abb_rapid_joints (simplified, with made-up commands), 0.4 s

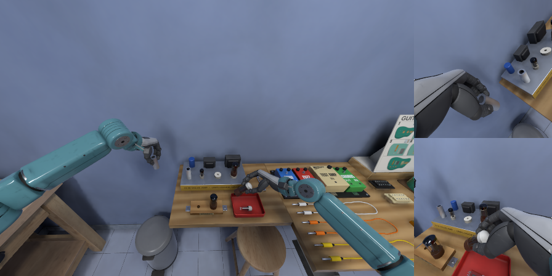R joints 18 41 -23 102 68 -45 30, 490 -179 102, -2 72 -70, 100 3 0, 20, tips 15 28 124, 26 62 126, 6 65 125. L joints 67 44 -60 98 51 -73 36, 567 213 198, 0 0 -100, -98 21 0, 18, tips 15 -30 124, 24 -62 125, 7 -63 126. Torso joints 384. Base. Camera 132 -2 608, 82 -2 -57, -2 -100 0
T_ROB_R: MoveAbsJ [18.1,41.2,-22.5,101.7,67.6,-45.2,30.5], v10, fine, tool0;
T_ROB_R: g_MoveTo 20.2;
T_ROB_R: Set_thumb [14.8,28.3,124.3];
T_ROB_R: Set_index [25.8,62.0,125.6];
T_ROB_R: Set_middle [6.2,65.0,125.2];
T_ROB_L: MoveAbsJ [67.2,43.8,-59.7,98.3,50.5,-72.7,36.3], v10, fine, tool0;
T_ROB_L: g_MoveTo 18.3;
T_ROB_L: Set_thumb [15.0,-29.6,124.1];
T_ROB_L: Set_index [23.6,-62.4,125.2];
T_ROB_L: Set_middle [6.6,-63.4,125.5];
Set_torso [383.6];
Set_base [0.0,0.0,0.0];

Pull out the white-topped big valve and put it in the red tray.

T_ROB_R: MoveAbsJ [14.9,41.0,-21.0,98.0,74.9,-41.3,24.0], v60, fine, tool0;
T_ROB_R: g_MoveTo 5.3;
T_ROB_R: Set_thumb [18.9,59.7,111.5];
T_ROB_R: Set_index [21.4,44.3,118.6];
T_ROB_R: Set_middle [5.6,50.3,118.7];
T_ROB_L: MoveAbsJ [67.2,43.8,-59.7,98.4,50.5,-72.7,36.3], v10, fine, tool0;
T_ROB_L: g_MoveTo 3.8;
T_ROB_L: Set_thumb [15.9,-39.5,121.5];
T_ROB_L: Set_index [22.7,-58.1,124.4];
T_ROB_L: Set_middle [6.5,-57.6,123.5];
